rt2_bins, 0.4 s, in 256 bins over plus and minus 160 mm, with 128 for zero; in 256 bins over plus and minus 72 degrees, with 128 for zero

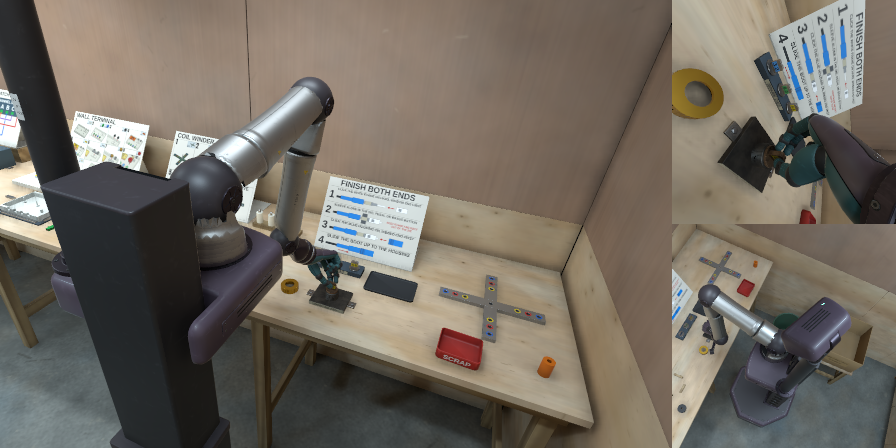R 460 -87 63, 0 -53 -85, 100 2 0, 11, tips 16 36 123, 23 61 125, 6 62 124, -10 40 65, -21 39 59. Base. Camera -402 -387 786, 82 28 -50, 36 -93 7

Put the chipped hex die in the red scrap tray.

0 128 128 128 128 128 128 255 129 138 125 127 123 126 128 123 127 128 128 126 129 129 125 128 128 128
